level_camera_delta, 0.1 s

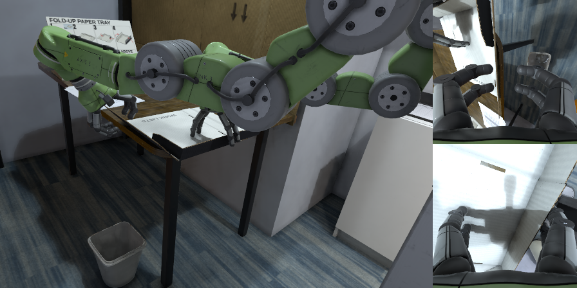R 42 409 883, 10 99 -4, 87 -11 -49, 126, tips 18 -73 147, 18 77 145, -18 74 147, -18 -75 146. L -227 344 762, 43 82 38, -61 57 -54, 36, tips 18 26 131, 18 -26 130, -18 -26 130, -18 26 131. Base. Camera 1182, 5 44 89, 99 -12 0

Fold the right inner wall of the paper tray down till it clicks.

R508515508495483495500t500497500i500495502m500499500r500501500 L499501501500500500499i500500500m500500500r500499499 B500500500
